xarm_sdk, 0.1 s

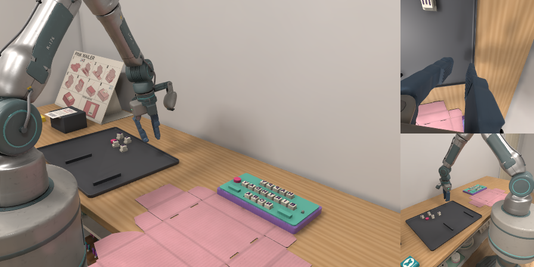R 539 214 848, 19 -5 -98, 97 -17 19, 30. Base. Camera -66 -869 1371, 55 74 -38, 81 -59 2
arm.set_servo_cartesian([538.7, 214.2, 848.3, 169.0, 0.7, 79.7])
arm.set_gripper_position(282)
base.move(0.0, 0.0, 0.0)

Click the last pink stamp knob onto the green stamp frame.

arm.set_servo_cartesian([519.1, 274.5, 847.2, 169.3, 0.3, 79.8])
